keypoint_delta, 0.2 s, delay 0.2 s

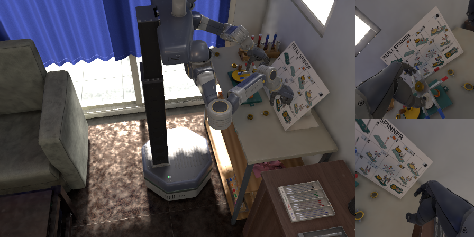R 467 1046 1011, 0 100 0, 99 0 15, 34, tips 15 13 124, 16 80 126, 7 44 74, -10 41 65, -21 39 59. L 397 1038 1257, 0 100 0, -99 0 -14, 78, tips 15 -2 125, 23 -95 126, 6 -96 125, -10 -40 66, -21 -39 60. Base. Camera 2069, -1 75 66, 100 2 0

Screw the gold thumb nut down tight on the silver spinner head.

R500500500496499499505499501t500500500i500500500m500500500l500500500 L501501501539500480461500522t500484500i500516500m500519500r500500500l499500499 B500500500
